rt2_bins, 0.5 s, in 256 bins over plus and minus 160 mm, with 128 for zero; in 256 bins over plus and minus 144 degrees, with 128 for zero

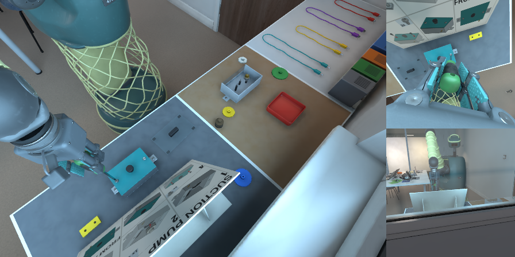R 691 -490 229, 1 0 -100, -71 -71 -1, 31. Camera 960 -454 645, -28 37 -89, 80 60 -1

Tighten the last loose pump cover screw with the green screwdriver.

0 129 127 129 128 128 184 206
